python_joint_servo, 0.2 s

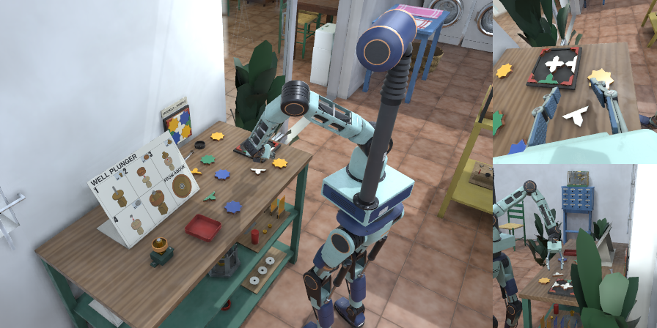R joints -65 53 -31 112 133 -34 138, 502 120 82, 47 -58 -67, -78 -63 0, 72. Torso joints 442. Base. Camera -627 1073 1153, 64 -48 -61, -60 -80 0
arm.servo_j([-1.130, 0.921, -0.534, 1.956, 2.324, -0.586, 2.410])
arm.gripper.move(0.072)
torso.move(0.442)
base.move(0.000, 0.000, 0.000)

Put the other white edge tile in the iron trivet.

arm.servo_j([-1.242, 0.906, -0.534, 2.002, 2.296, -0.563, 2.445])
torso.move(0.441)
